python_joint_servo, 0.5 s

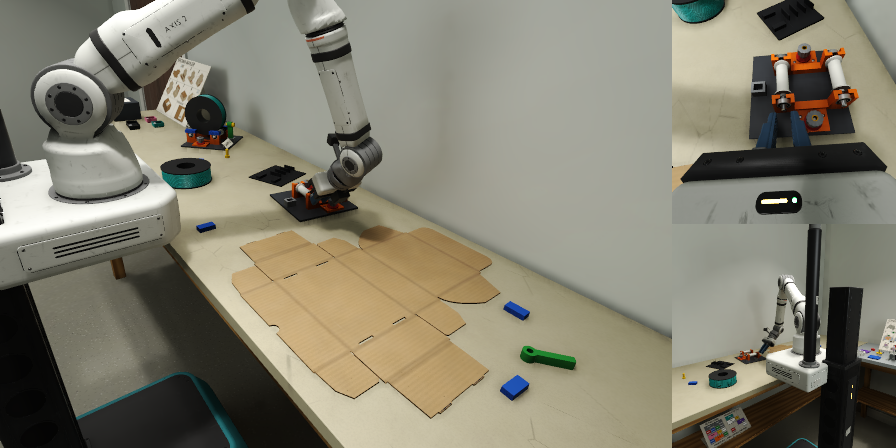R joints 26 51 109 -126 -54 23, 523 -62 868, 7 70 -71, 100 -10 0, 19. Torso joints 571. Base. Camera -55 -822 1294, 57 68 -46, 78 -62 5
arm.servo_j([0.455, 0.897, 1.895, -2.192, -0.951, 0.401])
arm.gripper.move(0.019)
torso.move(0.571)
base.move(0.000, 0.000, 0.000)

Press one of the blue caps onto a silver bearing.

arm.servo_j([0.337, 0.690, 2.142, -1.956, -0.773, 0.567])
arm.gripper.move(0.053)
